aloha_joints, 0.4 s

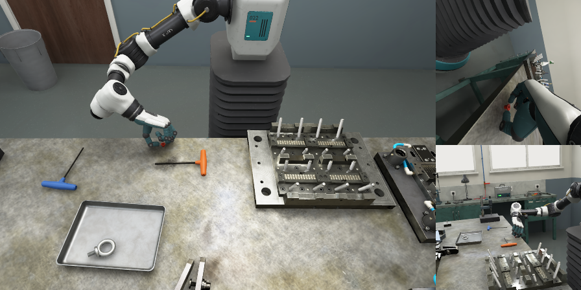R joints 10 58 87 -76 82 60, 428 -332 4, 46 17 -87, -28 96 4, 9, tips 18 30 106, 18 64 108, 6 43 74, -10 40 66, -22 39 59. Torso joints 273. Camera 1022 -208 686, -66 6 -75, 5 100 5
[0.169, 1.014, 1.523, -1.323, 1.433, 1.045, 0.09, 0.018, 0.030, 0.106, 0.018, 0.064, 0.108, 0.006, 0.043, 0.074, -0.010, 0.040, 0.066, -0.022, 0.039, 0.059, 0.273]

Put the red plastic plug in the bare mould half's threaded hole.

[0.200, 0.984, 1.498, -1.332, 1.473, 1.040, 0.09, 0.018, 0.030, 0.106, 0.018, 0.064, 0.108, 0.006, 0.043, 0.074, -0.010, 0.040, 0.065, -0.021, 0.039, 0.060, 0.272]
